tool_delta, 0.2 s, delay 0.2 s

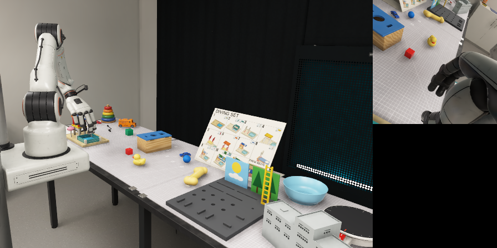R -534 464 1622, 9 99 10, 71 1 -71, 44, tips 22 34 177, 34 99 178, 9 100 178, -14 57 93, -31 55 85. Base. Camera 587, 1 25 97, 100 -3 0

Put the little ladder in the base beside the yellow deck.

R521603490498498498501t500499499i500500500m500500500r500500499l500500500 B500500500
